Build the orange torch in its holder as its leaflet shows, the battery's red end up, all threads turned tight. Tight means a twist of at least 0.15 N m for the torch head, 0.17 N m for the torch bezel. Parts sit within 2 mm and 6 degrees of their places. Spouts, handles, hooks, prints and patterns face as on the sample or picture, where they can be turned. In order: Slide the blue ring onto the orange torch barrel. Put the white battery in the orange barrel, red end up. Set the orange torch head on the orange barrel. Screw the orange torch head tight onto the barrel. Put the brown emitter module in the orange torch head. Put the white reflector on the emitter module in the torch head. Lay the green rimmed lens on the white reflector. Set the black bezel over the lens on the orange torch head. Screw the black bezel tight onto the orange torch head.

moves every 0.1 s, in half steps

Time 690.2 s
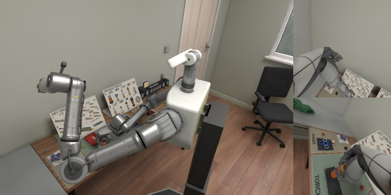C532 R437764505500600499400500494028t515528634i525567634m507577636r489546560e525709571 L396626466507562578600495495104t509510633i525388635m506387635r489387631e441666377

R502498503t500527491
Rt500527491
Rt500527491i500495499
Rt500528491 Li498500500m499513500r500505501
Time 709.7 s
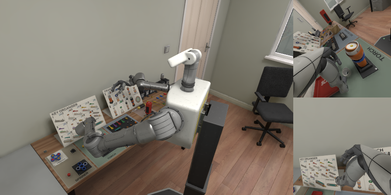C532 R446710600441564450436500577052t513517634i526585635m507585635r489543571e580699601 L425779519500600500433500426027t515479622i517420623m507453580r489457571e446693434

hold
L502498496
hold
hold
hold
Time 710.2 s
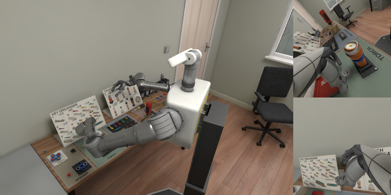C532 R446710600441564450436500577052t513517634i526585635m507585635r489543571e580699601 L425779519500600500433500426027t515479622i517420623m507453580r489457571e446693434

hold
hold
L502496496
hold
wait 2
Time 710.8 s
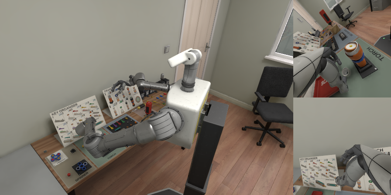C532 R446710600441564451436500577052t513517634i526585635m507585635r489543571e580699601 L425779519500600500433500426027t515479622i517420623m507453580r489457571e446693433

L503486498
L502472496500496500500
L503456495501488502500e481480469
L505446493501476502500e477476452
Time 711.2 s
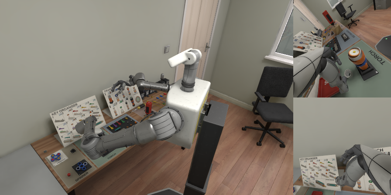C532 R446710600441564450436500576052t513517634i526585635m507585635r489543571e580699601 L425772519499600500437499422027t515479622i517420623m507453580r489457571e444691429

L505436491500464500500
L507428487500452500500
L514424482502442499500
L520424477502438499500
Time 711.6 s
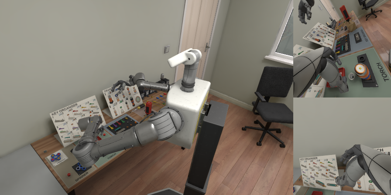C532 R446710600441564450436500576052t513517634i526585635m507585635r489543571e580699601 L427757516499600499470499405027t515479622i517420623m507453580r489457571e440686413

L526428472502440499500
L528440468502448499500
L528460465502458499500
L528480465500468500500
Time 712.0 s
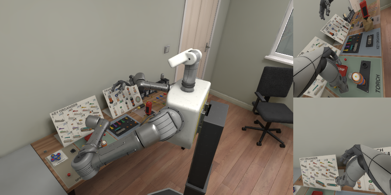C532 R446710600441564450436500576052t513517634i526585635m507585635r489543571e580699601 L432746510500600500502500400027t515479622i517420623m507453580r489457571e443687398

L523500472500480500500
L515510480500488500500
L507510489
hold
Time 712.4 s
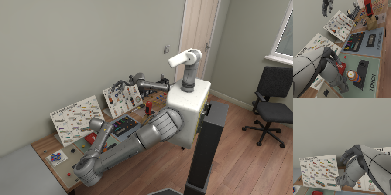C532 R446710600441564451436500577052t513517634i526585635m507585635r489543571e580699601 L436747506500600500513500401027t515479622i517420623m507453580r489457571e447692393

hold
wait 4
L502500499
hold
hold
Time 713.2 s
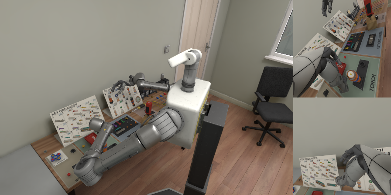C532 R446710600441564451436500577052t513517634i526585635m507585635r489543571e580699601 L436748506500600500513500401027t515479622i517420623m507453580r489457571e447692394

hold
L500498497t500497501i500496501m500500501
Lt502482504i500479504m499501516r500501507
Lt508453501i502451499m497469549r499491536
Lt512432486i505443488m497412547r495447557
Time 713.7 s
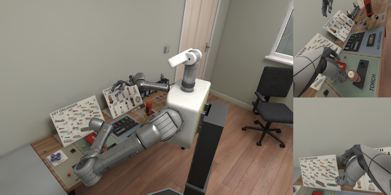C532 R446710600441564451436500577052t513517634i526585635m507585635r489543571e580699601 L436748506500600500513500401021t519448627i517382627m505439620r488455597e447692394

Lt512438476i511452478m499391513r493399533
Li510475483m501421483r493400494
Lt504484487i507489490r496441474
Lt501496496i501501501m500494495
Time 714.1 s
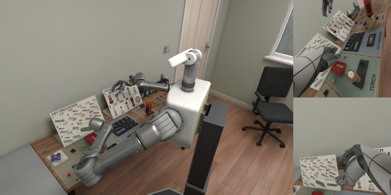C532 R446710600441564451436500577052t513517634i526585635m507585635r489543571e580699601 L436748506500600500513500401039t530398604i529346606m505341616r481346608e447692394

Lt499504500i493525521m499524514r500505504
Lt497520499i489559532m499575516r503553524
Lt494539491i492586524m501603479r506599502
Lt494548484i497570508m503579450r508595459
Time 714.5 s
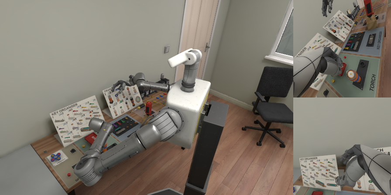C532 R446710600441564451436500577052t513517634i526585635m507585635r489543571e580699601 L436748506500600500513500401000t525429604i517414639m505438616r485428622e447692394

Li502545497m502533453r506552447
Li502521496
Li500507498m500501493r500502491
Lt500503498i500504499m500500497r500500494
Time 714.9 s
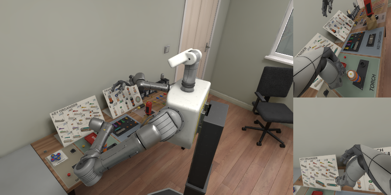C532 R446710600441564451436500577052t513517634i526585635m507585635r489543571e580699601 L436748506500600500513500401000t523451588i518446635m506453581r489457576e447692394

L502502499t500502499r500499495
L502506499
L502508499r500500499
L502508499
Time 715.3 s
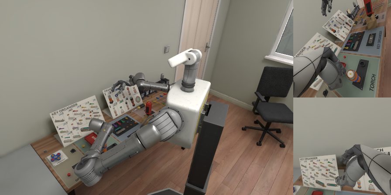C532 R446710600441564451436500577052t513517634i526585635m507585635r489543571e580699601 L436749506500600500513500401000t523452587i519449634m506453580r489456572e447693394

L503508498
L503510498
L502510499
L502510499
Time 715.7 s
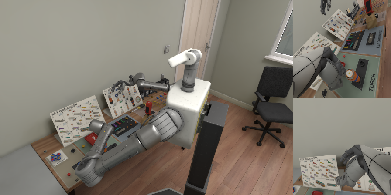C532 R446710600441564451436500577052t513517634i526585635m507585635r489543571e580699601 L436751507500600500513500401000t523452587i519449634m506453580r489457572e448694394

L500508497
L500508497
L502508499
L502510499
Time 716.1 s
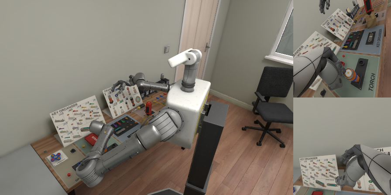C532 R446710600441564451436500577052t513517634i526585635m507585635r489543571e580699601 L436754507500600500513500401000t522452587i519449634m506453580r489457572e448695394

L502508499
L502508499
L502508499
L500506497
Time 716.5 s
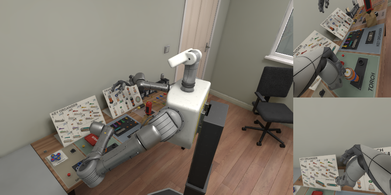C532 R446710600441564451436500577052t513517634i526585635m507585635r489543571e580699601 L436756507500600500513500401000t522452587i519449634m506453580r489457572e449696395

L502504496
L502506496
L502506499i500499500
L502506499500498500500
